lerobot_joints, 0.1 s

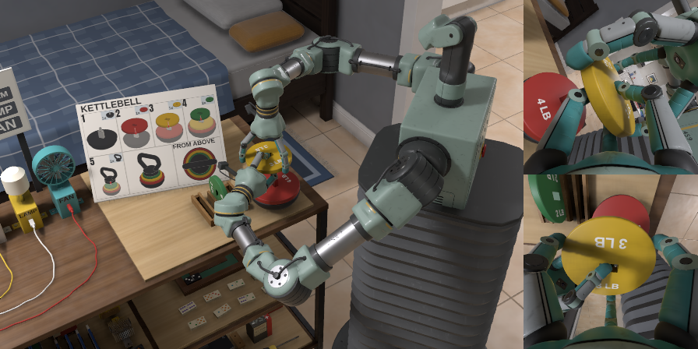R joints 87 10 -81 91 -135 123 9, 487 15 1020, 0 0 -100, -87 -49 0, 129, tips 0 -74 146, 61 35 147, -63 37 146. L joints 43 38 -54 91 -54 59 -101, 491 25 1013, -1 -100 -1, 2 -1 100, 2, tips 0 10 144, 1 -5 143, -8 -8 144. Torso joints 405. Base. Camera -120 1348 2202, 33 -69 -65, -92 -40 -4
{"right_j1.pos": 87.3, "right_j2.pos": 10.3, "right_j3.pos": -80.6, "right_j4.pos": 91.1, "right_j5.pos": -135.2, "right_j6.pos": 122.5, "right_j7.pos": 8.9, "right_grip.pos": 91, "right_thumb_x.pos": 0.0, "right_thumb_y.pos": -74.2, "right_thumb_z.pos": 146.1, "right_index_x.pos": 60.9, "right_index_y.pos": 34.6, "right_index_z.pos": 146.6, "right_middle_x.pos": -62.9, "right_middle_y.pos": 37.1, "right_middle_z.pos": 146.0, "left_j1.pos": 43.3, "left_j2.pos": 37.9, "left_j3.pos": -54.0, "left_j4.pos": 91.1, "left_j5.pos": -53.9, "left_j6.pos": 58.8, "left_j7.pos": -100.8, "left_grip.pos": 1, "left_thumb_x.pos": 0.0, "left_thumb_y.pos": 10.4, "left_thumb_z.pos": 144.1, "left_index_x.pos": 1.1, "left_index_y.pos": -5.2, "left_index_z.pos": 143.1, "left_middle_x.pos": -7.6, "left_middle_y.pos": -8.1, "left_middle_z.pos": 144.2, "t1.pos": 405.3, "forward.pos": 0.0, "left.pos": 0.0, "turn_left.pos": 0.0}

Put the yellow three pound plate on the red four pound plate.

{"right_j1.pos": 87.3, "right_j2.pos": 10.4, "right_j3.pos": -80.5, "right_j4.pos": 91.4, "right_j5.pos": -135.3, "right_j6.pos": 122.6, "right_j7.pos": 9.0, "right_grip.pos": 79, "right_thumb_x.pos": 0.0, "right_thumb_y.pos": -49.2, "right_thumb_z.pos": 149.7, "right_index_x.pos": 30.5, "right_index_y.pos": 17.6, "right_index_z.pos": 148.2, "right_middle_x.pos": -29.5, "right_middle_y.pos": 16.7, "right_middle_z.pos": 147.6, "left_j1.pos": 43.3, "left_j2.pos": 38.1, "left_j3.pos": -53.9, "left_j4.pos": 91.3, "left_j5.pos": -53.7, "left_j6.pos": 58.8, "left_j7.pos": -100.7, "left_grip.pos": 20, "left_thumb_x.pos": 0.0, "left_thumb_y.pos": -13.0, "left_thumb_z.pos": 127.0, "left_index_x.pos": -24.7, "left_index_y.pos": 14.1, "left_index_z.pos": 116.4, "left_middle_x.pos": 21.4, "left_middle_y.pos": 12.2, "left_middle_z.pos": 117.9, "t1.pos": 405.5, "forward.pos": 0.0, "left.pos": 0.0, "turn_left.pos": 0.0}
